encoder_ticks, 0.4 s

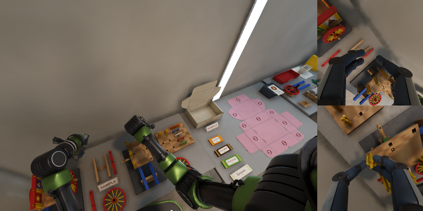R joints -34 12 90 -27 -75 -135, 526 18 988, -4 -1 -100, -98 19 3, 9, tips 0 -14 145, 12 14 147, -12 10 145. L joints 20 -16 138 29 -75 130, 443 298 1121, 32 14 -94, 84 -50 22, 26, tips 0 22 145, 12 -20 146, -12 -21 146. Torso joints 794. Base. Head -10 51. Camera 107 -12 1793, 61 -11 -78, -17 -98 0
1666,2189,3072,1738,1190,509,9,0,-14,145,12,14,147,-12,10,145,2271,1867,3620,2376,1196,3530,26,0,22,145,12,-20,146,-12,-21,146,794,0,0,2048,1935,2633

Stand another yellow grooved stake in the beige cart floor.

1666,2189,3071,1738,1190,509,19,0,-19,145,12,20,147,-12,16,145,2271,1867,3620,2376,1196,3530,25,0,22,145,12,-21,146,-12,-20,146,794,0,0,2048,1935,2633
